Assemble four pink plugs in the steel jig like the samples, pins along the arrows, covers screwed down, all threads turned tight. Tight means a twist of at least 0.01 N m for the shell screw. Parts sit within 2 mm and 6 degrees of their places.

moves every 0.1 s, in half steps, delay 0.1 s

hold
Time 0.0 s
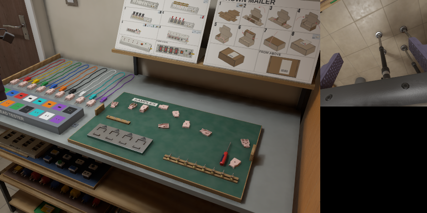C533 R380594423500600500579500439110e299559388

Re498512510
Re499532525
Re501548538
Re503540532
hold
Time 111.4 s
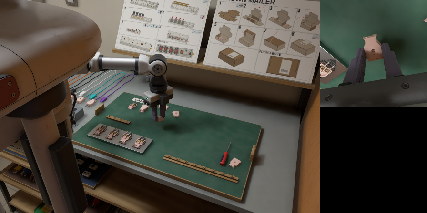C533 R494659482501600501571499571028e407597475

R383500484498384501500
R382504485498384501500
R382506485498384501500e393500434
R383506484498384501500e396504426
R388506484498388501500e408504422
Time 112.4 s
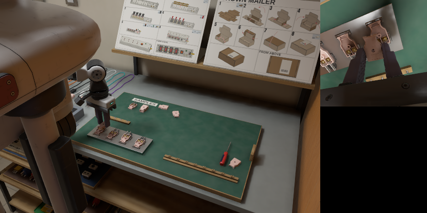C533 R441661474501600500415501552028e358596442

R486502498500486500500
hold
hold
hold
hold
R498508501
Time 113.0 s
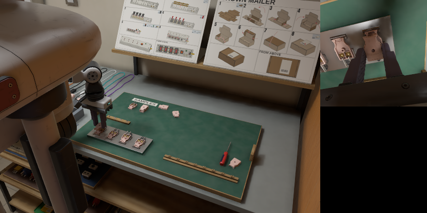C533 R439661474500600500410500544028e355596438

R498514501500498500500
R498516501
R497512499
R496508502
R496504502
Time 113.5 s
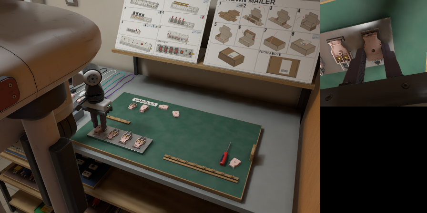C533 R438664474500600500410500543028e355597438

hold
R500502500
R500506500
R500510500
hold
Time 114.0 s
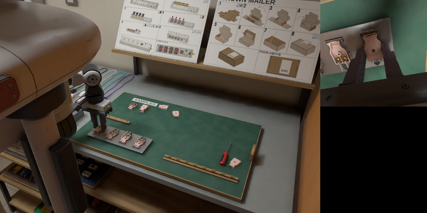C533 R438665474500600500410500543028e355597438

hold
R500512500
R500514500
R500518500
R500518500
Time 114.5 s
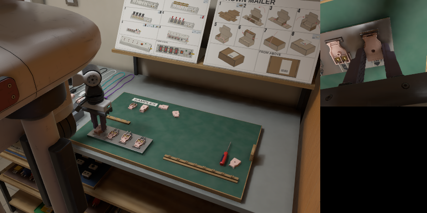C533 R438665474501600500410500543028e355598438

hold
R500516500
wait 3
R500508500
R500502500500500500512
R500500500
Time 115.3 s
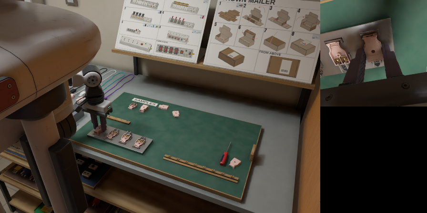C533 R438666474500600500410500543028e355598438

hold
hold
hold
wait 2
R500490500
R500482500
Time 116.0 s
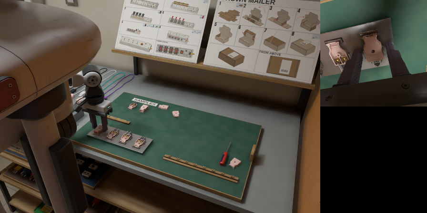C533 R438666474501600500410500543040e355598438

R507480505500506500500
R521484514500514500500
R543488530500526500500
R562490545500540500500
R584490562500554500500
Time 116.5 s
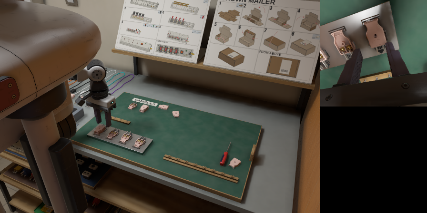C533 R444661478501600500416500554040e358596442

R602492575500566500500
R615496582502574499500
R619498585502576499500
R619502585502578499500
R619504585502578499500
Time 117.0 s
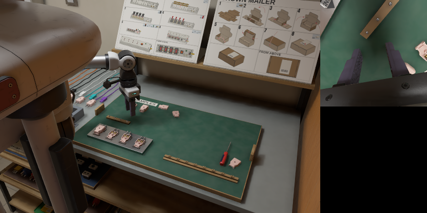C533 R470660497500600499461501592040e382596464

R616508584502576499500
R612508581504572498500
R598510571504562498500
R580510558502550499500
R553512540502534499500
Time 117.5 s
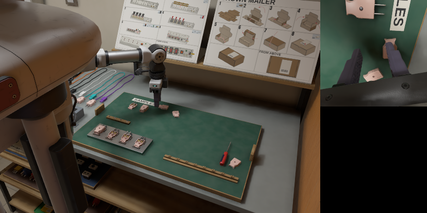C533 R497662516500600499520501598040e414598476

R532512526502522499500
R512508514
hold
hold
hold
R499512498
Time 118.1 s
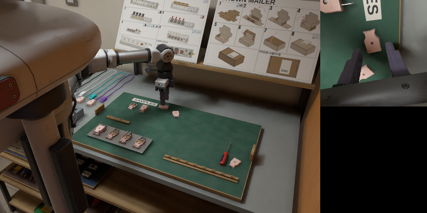C533 R503664521500600500534500594040e424599478

R499522498
R499528498
R499526498
R500520500
R500514500
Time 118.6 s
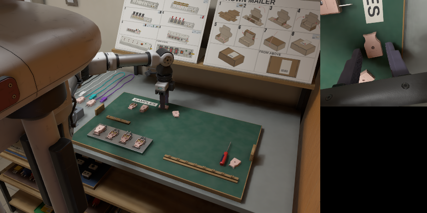C533 R503668520500600500533500594040e423602478

hold
R500504500
hold
R500500500500500500478
hold
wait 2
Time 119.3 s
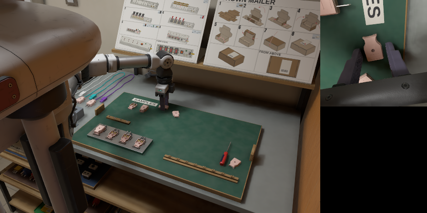C533 R503670520500600500533500594040e424602478

hold
hold
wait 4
R500490500
R497480499
R492470493500494500500
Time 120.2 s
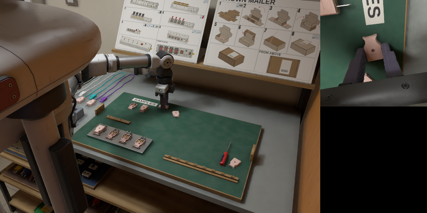C533 R503670520500600500533500594028e424602478

R485468483500486500500
R469466466500474500500
R452468451500462500500
R431474432498446501500
R418482416498436501500
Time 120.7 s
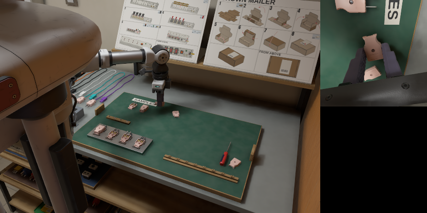C533 R497662515500600501517499598028e415597476

R408490406498428501500
R404494401498422501500
R403500400496420500500e390494449
R403504400496420500500e396502443
R406506402498424501500
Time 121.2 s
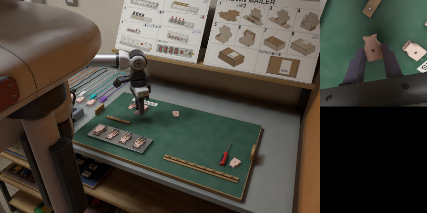C533 R475659492500600501457499590028e388593467

R412506408498428501500
R425510422498438501500
R440510437498450501500
R459510456498466501500
R475508473498478501500
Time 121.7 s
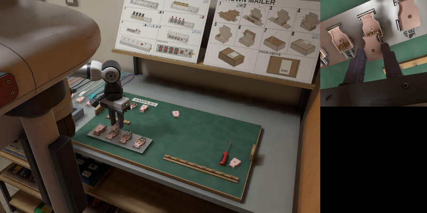C533 R455661471500600501415500552028e367593452

R487504489
R496502497
hold
hold
R500506500
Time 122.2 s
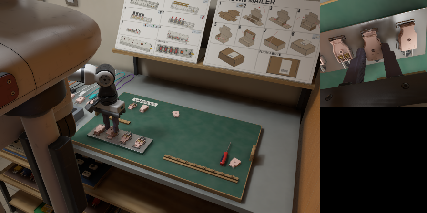C533 R452662467500600500410500544028e364593449

R500514500
R500516500
R500512500
R502506499
R504504498
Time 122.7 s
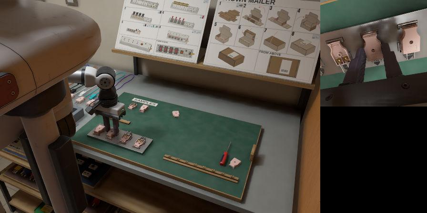C533 R452664467500600500410500544028e364594449

hold
R500506500
R498508501
R498512501
R500518500
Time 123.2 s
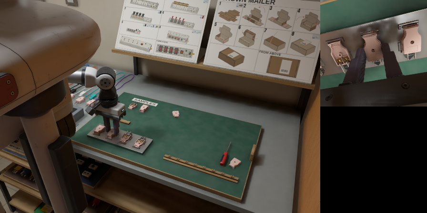C533 R452665467500600500410500544028e364594449

R500522500
hold
hold
hold
R500510500
